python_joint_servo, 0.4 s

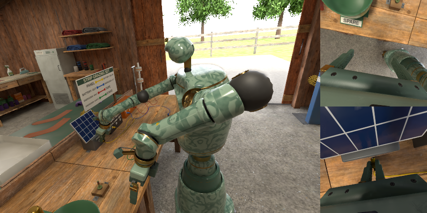R joints 78 3 -79 50 73 -89 91, 662 -65 53, 38 -12 -92, -26 -97 2, 10. L joints 37 125 -48 131 121 -54 11, 314 456 199, 24 -8 -97, -30 -95 1, 110. Torso joints 306. Base. Camera 203 870 669, 4 -92 -40, -100 0 -9
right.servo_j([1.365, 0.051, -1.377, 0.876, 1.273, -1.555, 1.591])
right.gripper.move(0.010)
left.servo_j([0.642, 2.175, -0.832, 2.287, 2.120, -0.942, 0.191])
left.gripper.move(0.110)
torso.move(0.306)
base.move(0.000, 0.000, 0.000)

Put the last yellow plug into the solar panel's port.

right.servo_j([1.378, 0.014, -1.370, 0.764, 1.247, -1.489, 1.509])
right.gripper.move(0.000)
left.servo_j([0.632, 2.166, -0.820, 2.281, 2.119, -0.948, 0.199])
